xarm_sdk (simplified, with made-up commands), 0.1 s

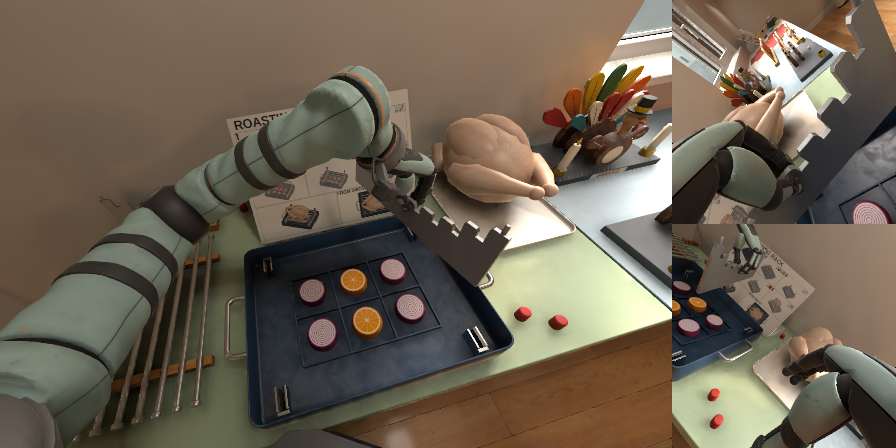R 441 -368 252, -5 19 -98, 77 64 9, 80, tips 12 -7 104, 17 85 105, 3 85 106. L 510 7 225, 2 -3 -100, -67 74 -3, 0, tips 14 -34 103, 18 -46 104, 4 -45 105. Base. Head 16 37. Camera 186 22 532, 63 22 -75, 27 -96 -6
right.set_servo_cartesian([440.8, -367.9, 252.2, 175.0, -10.1, 130.7])
right.set_gripper_position(840)
right.move_thumb(12.5, -6.9, 104.3)
right.move_index(17.4, 85.5, 105.4)
right.move_middle(3.1, 85.2, 105.7)
left.set_servo_cartesian([509.8, 6.8, 224.8, -178.1, -0.1, -137.5])
left.set_gripper_position(0)
left.move_thumb(14.0, -33.8, 103.5)
left.move_index(17.6, -46.1, 104.5)
left.move_middle(4.5, -45.3, 105.2)
base.move(0.0, 0.0, 0.0)
head.move(15.8, 36.8)

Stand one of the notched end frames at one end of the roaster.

right.set_servo_cartesian([440.8, -367.9, 252.2, 174.9, -10.0, 130.7])
right.set_gripper_position(841)
right.move_thumb(12.5, -7.1, 104.8)
right.move_middle(3.2, 85.4, 105.7)
left.set_servo_cartesian([510.1, -43.6, 205.2, -177.5, 0.1, -144.5])
left.move_thumb(17.2, -67.8, 81.5)
left.move_index(16.1, -23.6, 91.4)
left.move_middle(4.1, -30.9, 96.2)
base.move(0.0, 0.1, 0.0)
